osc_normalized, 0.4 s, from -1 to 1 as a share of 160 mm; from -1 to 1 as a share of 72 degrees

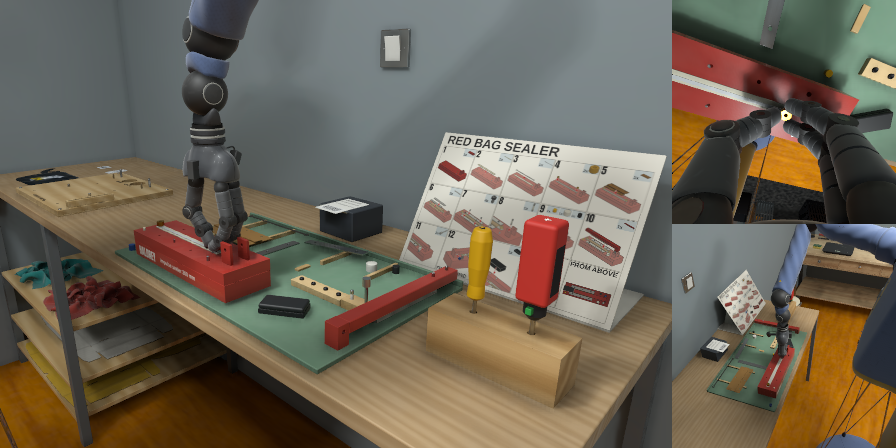R 576 -59 97, -1 0 -100, 44 -90 0, 2, tips 0 -15 177, 15 10 178, -15 10 178. Camera 260 -917 406, 54 79 -30, 82 -57 0

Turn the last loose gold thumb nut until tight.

[0.015, 0.000, -0.001, -0.006, -0.003, -0.596, 0.99, 0.000, 0.008, -0.002, 0.000, -0.008, -0.002, 0.000, 0.000, 0.000]
